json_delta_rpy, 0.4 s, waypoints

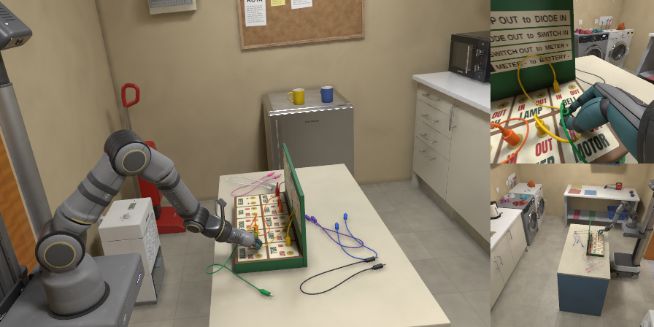R 511 244 59, 41 59 -70, 76 -64 -8, 3, tips 14 27 105, 13 46 106, 5 38 53. Base. Camera 515 -844 756, -1 93 -37, 100 -2 -9

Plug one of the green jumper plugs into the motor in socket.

{"arm": {"position": {"x": -1.8, "y": 0.7, "z": -14.8}, "rotation": {"roll": -0.1, "pitch": 0.3, "yaw": 0.1}, "grip": 0.00, "thumb": {"thumb_x": -0.5, "thumb_y": 18.7, "thumb_z": -6.9}, "index": {"index_x": 3.4, "index_y": -16.8, "index_z": -6.9}, "middle": {"middle_x": -0.2, "middle_y": -0.4, "middle_z": 0.3}}}
